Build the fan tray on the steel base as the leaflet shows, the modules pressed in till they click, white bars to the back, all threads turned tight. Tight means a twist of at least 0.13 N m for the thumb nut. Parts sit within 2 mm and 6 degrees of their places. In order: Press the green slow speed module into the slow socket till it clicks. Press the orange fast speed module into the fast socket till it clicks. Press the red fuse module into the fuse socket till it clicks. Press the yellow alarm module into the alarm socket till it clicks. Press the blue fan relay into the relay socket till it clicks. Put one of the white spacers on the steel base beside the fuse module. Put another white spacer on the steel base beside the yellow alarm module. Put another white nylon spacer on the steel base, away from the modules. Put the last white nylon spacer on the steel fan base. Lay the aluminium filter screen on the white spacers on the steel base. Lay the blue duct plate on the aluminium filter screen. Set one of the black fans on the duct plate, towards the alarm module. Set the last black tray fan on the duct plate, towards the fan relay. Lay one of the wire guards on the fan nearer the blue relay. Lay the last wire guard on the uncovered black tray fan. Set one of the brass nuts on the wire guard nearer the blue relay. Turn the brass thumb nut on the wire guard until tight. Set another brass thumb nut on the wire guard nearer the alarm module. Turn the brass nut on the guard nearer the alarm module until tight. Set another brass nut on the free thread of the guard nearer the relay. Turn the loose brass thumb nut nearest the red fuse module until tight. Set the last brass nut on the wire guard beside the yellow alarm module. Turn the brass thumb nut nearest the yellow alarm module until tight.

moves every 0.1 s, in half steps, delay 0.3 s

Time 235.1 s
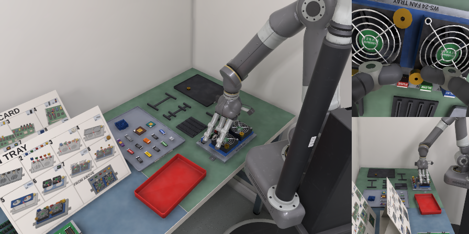C539 R549704479500600500437500422023t500478658i530625657m500524661r470624657e590559431

R469502486m500490496
R472498480m500495498
Rm500501500
R500500500m500502501
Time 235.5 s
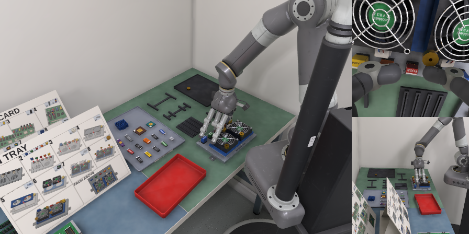C539 R546704486500600500437500422024t500477658i530625657m500523661r470624657e587561436

hold
R500500496m500501501
R500500480
R503500466
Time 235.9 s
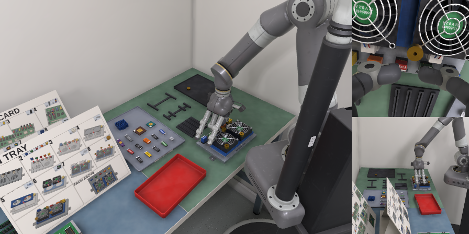C539 R543704483500600500437500422021t500476658i530625657m500520659r470624657e586561435

R514500465
R523500469
R517502455
R502502453t500505498
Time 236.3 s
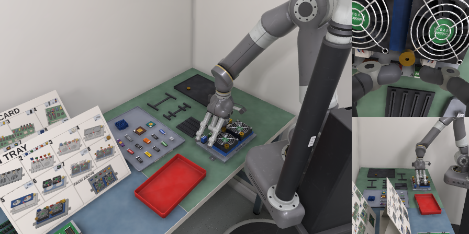C539 R543704479500600500437500422021t500476658i530625657m500521660r470624657e587560433

R514504475t500509497
R528506511t500512496
R526502539
R510500544t500501500
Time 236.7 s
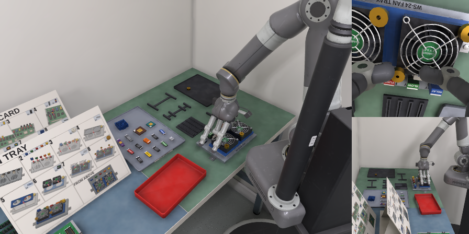C539 R546703472500600501437501422030t500468660i530625657m500521660r470624657e591558428

R485500537t500498501
R475500530
R487500542
R499502544m500496499
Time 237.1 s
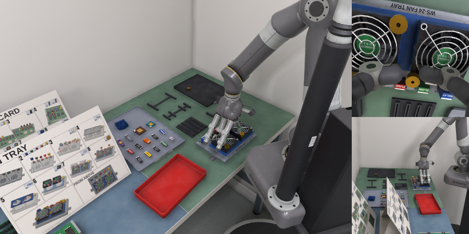C539 R550704478500600500437500422019t500479657i530625657m500521660r470624657e591559430

R487502518m500491497
R468502483m500490497
R472500460500500500500m500495498
R492498456m500499500
